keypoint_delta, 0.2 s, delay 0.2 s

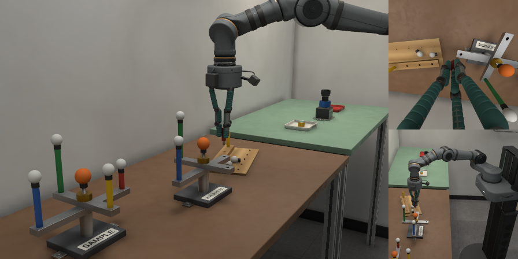R 87 305 1207, 0 100 -1, 35 -1 -94, 11. Base. Camera 1253, 0 24 97, 100 0 0

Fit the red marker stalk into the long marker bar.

R500514472504501489496501510
